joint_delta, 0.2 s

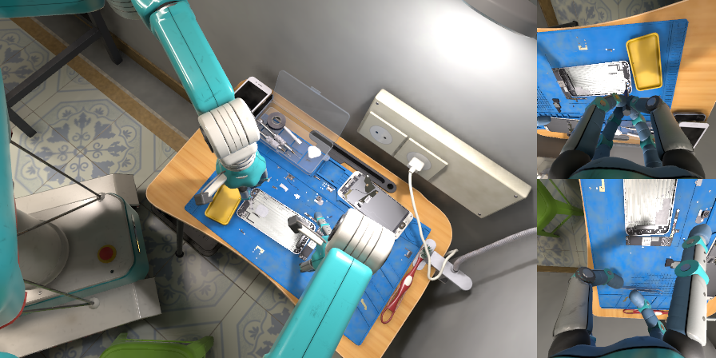R joints 104 59 -77 76 94 -85 48, 640 -271 80, 0 0 -100, 99 -14 0, 16, tips 0 -15 111, 93 0 111, 0 14 111, -95 0 110. L joints 121 19 -85 73 -86 78 -114, 541 -81 92, 10 -6 -99, -97 23 -11, 3, tips 0 8 122, 8 0 123, 0 -8 123, -9 0 124. Torso joints 43. Base. Camera 474 -329 785, 15 33 -93, 95 -30 5

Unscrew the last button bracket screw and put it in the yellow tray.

R500500500499500500500501i503500496m500500500r499500499 L501501495503504497808497t500489494i484503491m500517490r518503490 B500500500
